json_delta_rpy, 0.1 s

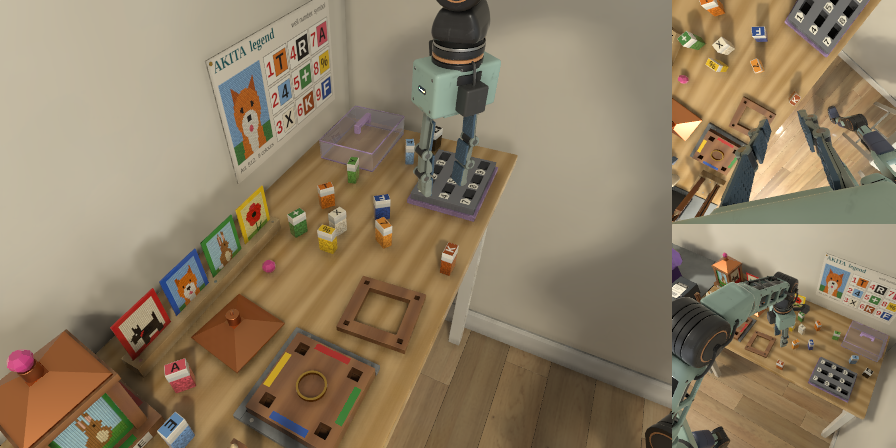R 535 209 223, 0 0 -100, -18 -98 0, 48. Base. Camera 140 621 642, 65 -36 -68, -53 -85 -6

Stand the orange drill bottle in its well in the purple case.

{"arm": {"position": {"x": 6.1, "y": 17.9, "z": -8.6}}}
